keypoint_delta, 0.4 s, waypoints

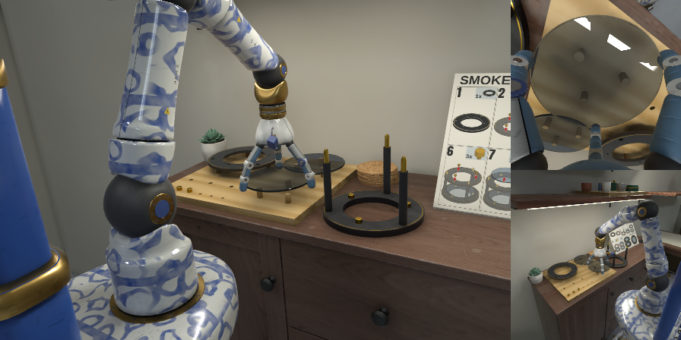R 19 368 989, -1 100 0, -82 -1 57, 142, tips 0 -87 143, 76 44 143, -74 42 144. Base. Camera 431, -3 33 94, 100 9 0

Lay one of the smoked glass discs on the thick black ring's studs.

R509411495497500503505501498t500522506i467481509m531483507 B500500500
